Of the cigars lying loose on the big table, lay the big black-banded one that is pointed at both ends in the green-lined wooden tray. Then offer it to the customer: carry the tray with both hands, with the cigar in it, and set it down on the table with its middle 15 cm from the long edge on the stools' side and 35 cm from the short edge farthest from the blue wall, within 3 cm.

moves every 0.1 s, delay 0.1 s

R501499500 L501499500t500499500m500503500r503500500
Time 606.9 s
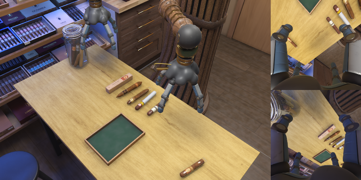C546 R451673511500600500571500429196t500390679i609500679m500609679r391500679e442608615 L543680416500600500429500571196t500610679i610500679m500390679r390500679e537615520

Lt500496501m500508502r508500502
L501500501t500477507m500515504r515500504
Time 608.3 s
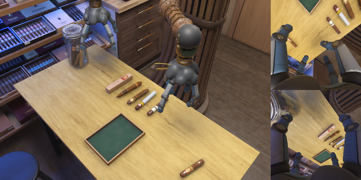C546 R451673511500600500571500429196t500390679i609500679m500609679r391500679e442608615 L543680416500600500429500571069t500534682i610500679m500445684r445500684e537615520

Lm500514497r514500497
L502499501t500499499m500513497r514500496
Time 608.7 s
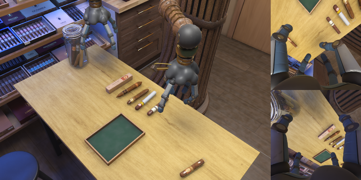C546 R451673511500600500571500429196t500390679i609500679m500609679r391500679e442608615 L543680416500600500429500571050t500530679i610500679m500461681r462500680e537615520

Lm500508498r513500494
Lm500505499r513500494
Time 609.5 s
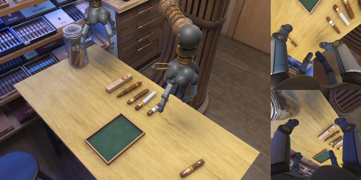C546 R451673511500600500571500429162t500413685i594500683m500594683r391500679e442608615 L543680416500600500429500571040t500530679i610500679m500470679r491500665e537615520

Rt500523502i485500502m500485502 Lr510500491
Rt500523500i485500501m500485501 Lr510500491
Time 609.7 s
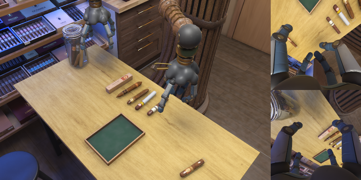C546 R451673511500600500571500429137t500428688i585500685m500585685r391500679e442608615 L543680416500600500429500571040t500530679i610500679m500470679r498500660e537615520

Rt500523499i485500501m500485501 Lr509500490
Rt500523497i485500500m500485500 Lr509500490
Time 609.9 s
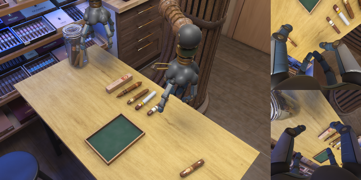C546 R451673511500600500571500429115t500442688i576500685m500576685r391500679e442608615 L543680416500600500429500571040t500530679i610500679m500470679r504500654e537615520

Rt500523496i485500500m500485500 Lr509500490
Rt500519495i485500499m500485499 Lr508500490
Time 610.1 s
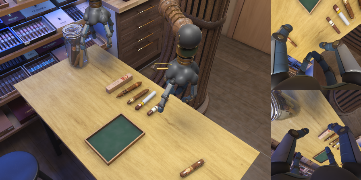C546 R451673511500600500571500429091t500456686i567500686m500567686r391500679e442608615 L543680416500600500429500571040t500530679i610500679m500470679r509500648e537615520

Rt500514494i485500498m500485498 Lr508500489
Rt500509495i485500498m500485498 Lr507500489
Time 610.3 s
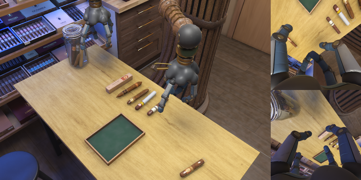C546 R451673511500600500571500429070t500469683i558500685m500558685r391500679e442608615 L543680416500600500429500571040t500530679i610500679m500470679r514500642e537615520

Ri486500497m500486497 Lr507500489
R502499501i486500497m500488498 Lr506500489
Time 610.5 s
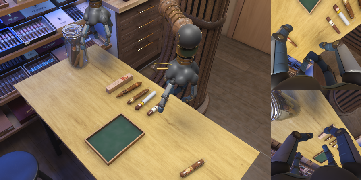C546 R451673511500600500571500429058t500474680i551500684m500551684r391500679e442608615 L543680416500600500429500571040t500530679i610500679m500470679r517500637e537615520

Ri486500496m500489498 Lr506500489
R502499501i486500496m500490499 Lr505500489
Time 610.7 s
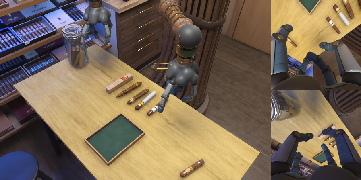C546 R451673511500600500571500429049t500475679i543500682m500543683r391500679e442608615 L543680416500600500429500571040t500530679i610500679m500470679r521500631e537615520

Ri486500495m500490498 Lr504500489
Ri487500495m500490498 Lr502500492
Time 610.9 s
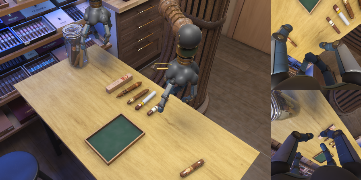C546 R452673511500600500571500429041t500475679i533500680m500536682r391500679e442608615 L543680416500600500429500571040t500530679i610500679m500470679r525500623e537615520

Ri487500494m500490497 Lr501500493
Ri487500494m500493498 L497500507499500501500r500500495
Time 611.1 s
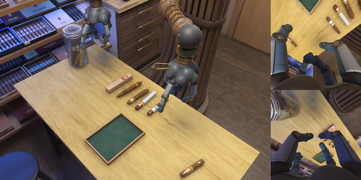C546 R452673511500600500571500429037t500475679i527500677m500532681r391500679e442608615 L543680416500600500429500571040t500530679i610500679m500470679r526500618e537615520

Ri488500493 L490500516498500502500
Ri488500493 L482500526497501504500
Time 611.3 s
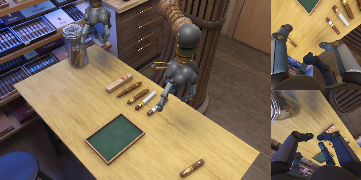C546 R452673511500600500571500429031t500475679i517500673m500526679r391500679e442608615 L542680418499600499429500571040t500530679i610500679m500470679r526500614e537615522

Ri488500492 L477500533496501505500
Ri489500492 L474500536495501506500e490490545
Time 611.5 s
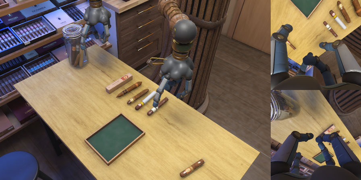C546 R452673511500600500571500429031t500475679i512500669m500525679r391500679e442608615 L538680422497600497430500571040t500530679i610500679m500470679r526500614e537616529

Ri489500492 L473501538494501507500e484482549
Ri490500491 L472501540494501507500e492485551
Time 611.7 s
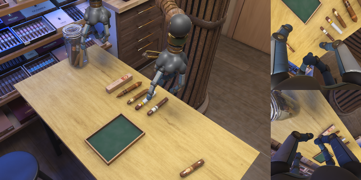C546 R452673511500600500571500429030t500475679i503500664m500525679r391500679e442608615 L530680432491599491431500572040t500530679i610500679m500470679r526500613e536615539

Ri490500491 L472501540494501507500
Ri490500490 L472502539493502508500
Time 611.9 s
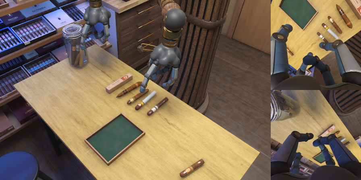C546 R452673511500600500571500429030t500475679i497500658m500525679r391500679e442608615 L524681441485598486431500572040t500530679i610500679m500470679r526500613e534611552

Ri491500490 L473502539493502508500
Ri491500490 L473502539493501508500
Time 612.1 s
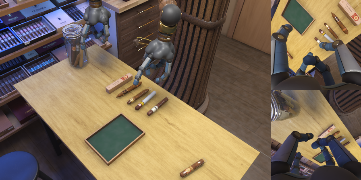C546 R452673511500600500571500429030t500475679i492500653m500525679r391500679e442608615 L517681449479596481432500574040t500530679i610500679m500470679r526500613e536609564

Ri492500490 L472502539493501508500
Ri492500489 L472503538494501507500
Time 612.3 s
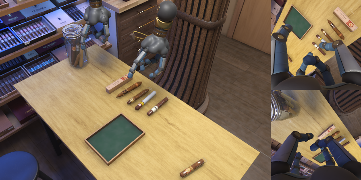C546 R452673511500600500571500429030t500475679i486500647m500525679r391500679e442608615 L510682458473593476433500574040t500530679i610500679m500470679r526500613e538605575

Ri493500489 L473504538494501507500
Ri493500489 L475504535495502506500e502475533
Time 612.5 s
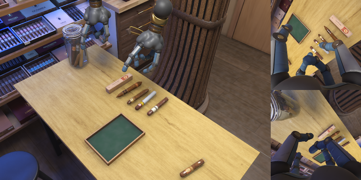C546 R452673511500600500571500429030t500475679i482500640m500525679r391500679e442608615 L503682466468590472433500574040t500530679i610500679m500470679r526500613e541602585

Ri494500489 L478504531496501504500e497475526
Ri494500489 L482503526498500503500e501483519
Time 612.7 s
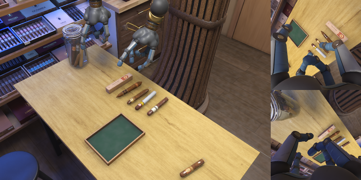C546 R452673511500600500571500429030t500475679i478500634m500525679r391500679e442608615 L498683474464588469434500575040t500530679i610500679m500470679r526500613e543596593

Ri496500490 L486502520
Ri498500492 L491501513
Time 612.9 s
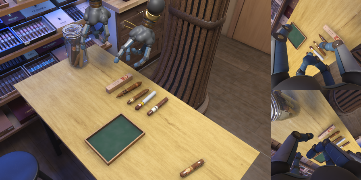C546 R452673511500600500571500429030t500475679i474500627m500525679r391500679e442608614 L493684479462587467434500575040t500530679i610500679m500470679r526500613e543593598

Ri499500494
Ri500500495
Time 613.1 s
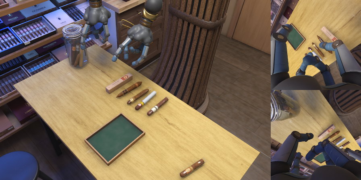C546 R452673511500600500571500429030t500475679i473500622m500525679r391500679e442608614 L492684481462587467434500575040t500530679i610500679m500470679r526500613e543590600

Ri500500495
Ri501500495
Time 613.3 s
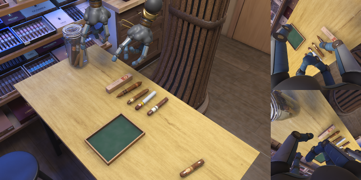C546 R452673511500600500571500429030t500475679i473500619m500525679r391500679e442608614 L492684481462587467434500575040t500530679i610500679m500470679r526500613e543590600

Ri501500495
L501500500
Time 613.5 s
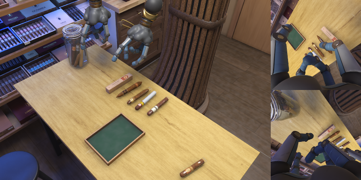C546 R452673511500600500571500429030t500475679i474500616m500525679r391500679e442608614 L492684481462587468434499575040t500530679i610500679m500470679r526500613e543590600

R502503500e500503499 L501504500e500505499
R502510500i500500499e500510499 L502510500e500511499
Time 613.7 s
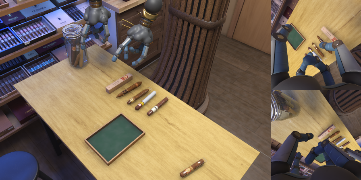C546 R452673511500600500571500429030t500475679i474500614m500525679r391500679e442608615 L492685481462587468434499575040t500530679i610500679m500470679r526500613e543590600

R501516500e500517499 L502516500e499517499
R501521500e500520500 L501521500e499521499
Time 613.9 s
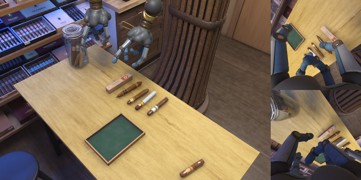C546 R452676511500600500571500429030t500475679i474500614m500525679r391500679e442610614 L492688481462587468434499575040t500530679i610500679m500470679r526500613e543593600

R501524500e500521500 L501525500e499522498
R501523500e501521500 L502524500e499522498
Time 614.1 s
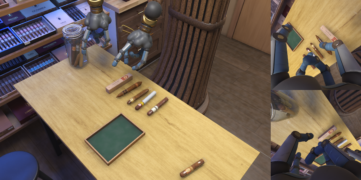C546 R452682511500600500571500429030t500475679i474500614m500525679r391500679e442614615 L492693481462587468434499575040t500530679i610500679m500470679r526500613e543597600

R502520500e500520499 L502520500e499521499
R502519500e499520499 L501519500e499520499
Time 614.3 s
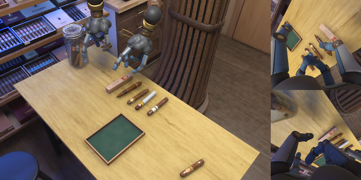C546 R452687511500600500571500429030t500475679i474500614m500525679r391500679e443619615 L492698481462587467434500575040t500530679i610500679m500470679r526500613e543602599

R502519500e500520500 L501519500e498520499
R501518500e500520500 L501519500e498519499
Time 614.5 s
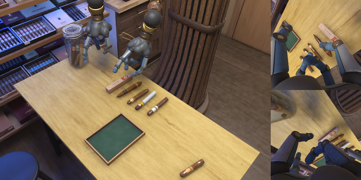C546 R452691511500600500571500429030t500475679i474500613m500525679r391500679e443624614 L492703481462587467434500575040t500530679i610500679m500470679r526500613e544607599

R501519500e500519500 L501519500e499519499
R501518500e499518500 L502518500e499519499
